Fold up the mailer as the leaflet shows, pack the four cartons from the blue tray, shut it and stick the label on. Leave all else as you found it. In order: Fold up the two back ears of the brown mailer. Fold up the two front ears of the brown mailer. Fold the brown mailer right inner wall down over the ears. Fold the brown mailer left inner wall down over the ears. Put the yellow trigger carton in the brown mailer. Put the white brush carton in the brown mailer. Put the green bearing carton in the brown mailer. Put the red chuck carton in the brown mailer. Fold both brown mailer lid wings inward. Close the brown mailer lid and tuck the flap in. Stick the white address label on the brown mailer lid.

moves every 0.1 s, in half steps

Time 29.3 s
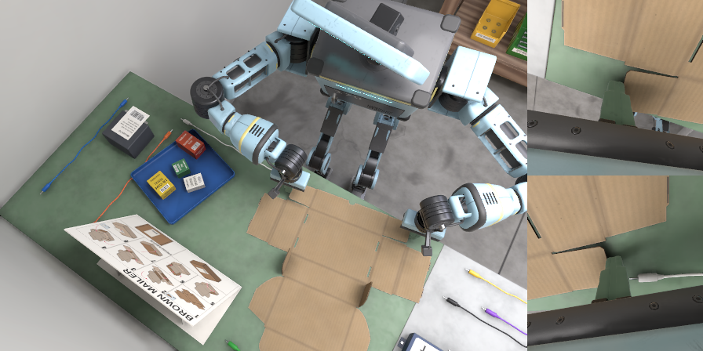C565 R508802376499600500408499539000e449742424 L602803336500600500408500538000e675755357

R513462494 L487464506
R513466494e506476495 L487466506
R497486503 L502484499
R479508510 L521508490
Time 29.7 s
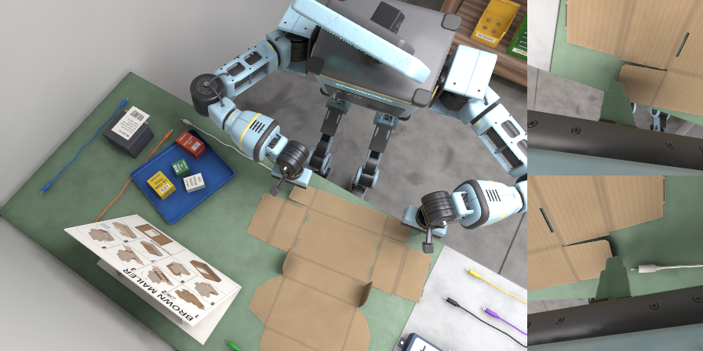C565 R508797376500600500408499539000e450738424 L602798336500600500408500539000e674752356

R477534509 L523534491
R488544505 L512544495
R496542501 L503542497
R498528501 L502528499
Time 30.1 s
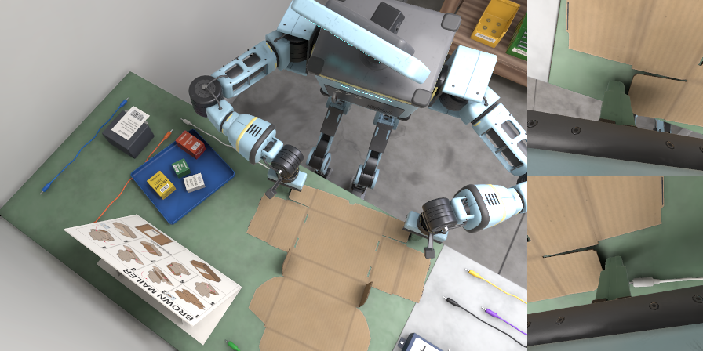C565 R506806377500600500408500539000e448742426 L604806335500600500408500539000e677755359

R500514500 L500514500
hold
hold
R509502498 L491502505
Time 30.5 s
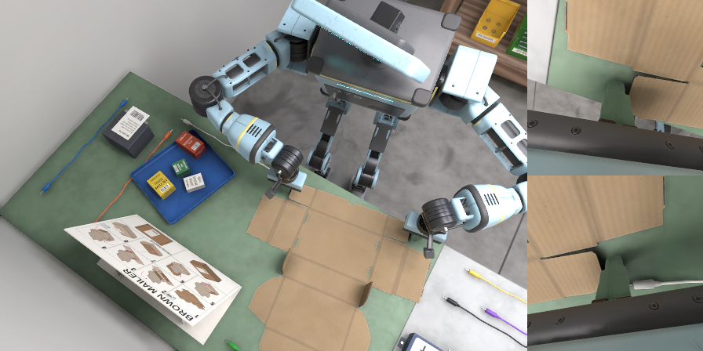C565 R506806377500600500408500539000e448743426 L604807335500600500408500539000e677755359

R516498494 L485498507
R518484493 L482484507
R512470492 L488470505
R515460493 L485460507
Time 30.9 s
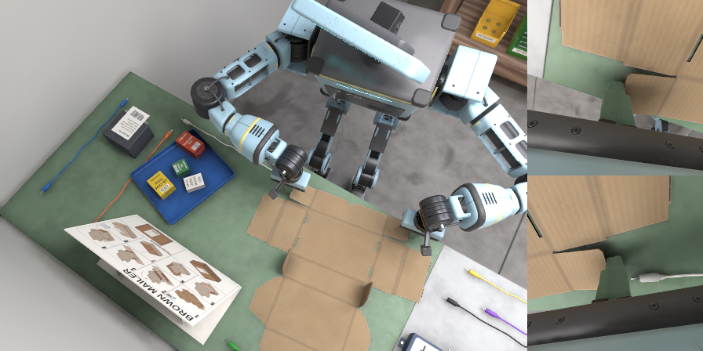C565 R509802375499600500408499539000e449742424 L602803337500600500408500538000e675755357

R522458492497500497500 L478458511500500503500
R529462488493500485500e498486501 L471462512507500515500e499486496
R535470486489500472500e487496516 L465470514512502527500
R541478483489500472500e491508511 L460478518512502527500
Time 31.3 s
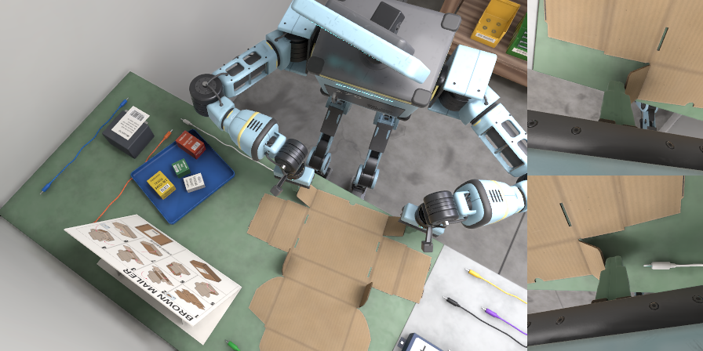C565 R514794373512599495409513539000e449739425 L596795339488599505409487538000e675752357

R544484481492500478500e503512495 L454484520510502521500
R550488479494500484500e513508484 L452486520507500515500
R552486477494500490500 L448486523505500512500
R553496476496500493500 L447496524502500509500
